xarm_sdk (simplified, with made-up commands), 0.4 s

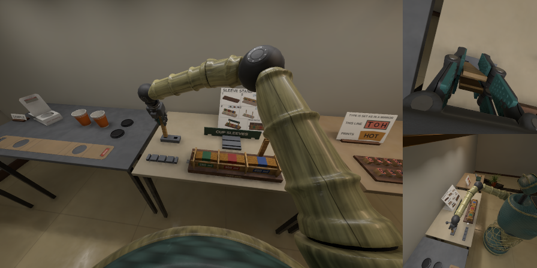R 783 308 959, 36 -1 -93, -3 -100 0, 23. Base. Camera 134 8 1443, 75 7 -66, 9 -100 0
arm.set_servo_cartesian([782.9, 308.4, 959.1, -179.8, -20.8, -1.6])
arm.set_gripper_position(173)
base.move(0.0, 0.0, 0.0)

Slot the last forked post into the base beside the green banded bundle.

arm.set_servo_cartesian([757.2, 249.0, 977.6, -177.7, -22.9, -2.7])
arm.set_gripper_position(0)
